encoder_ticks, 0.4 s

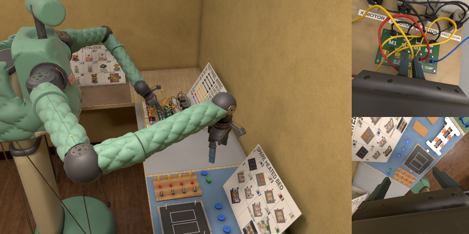R joints 98 75 -90 97 -87 97 -117, 730 -596 433, 0 0 -100, -65 -76 0, 110. L joints 64 65 -103 124 19 -58 85, 640 309 55, 58 -1 -81, -1 -100 0, 11. Torso joints 814. Base. Camera 378 -1513 1246, 16 81 -56, 98 -19 2
3158,2896,1024,3155,1056,3147,718,110,2775,2784,877,3455,2265,1391,3017,11,814,0,0,2048

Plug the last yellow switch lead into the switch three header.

3158,2895,1024,3155,1056,3147,719,110,2763,2783,877,3442,2253,1404,3020,0,814,0,0,2048
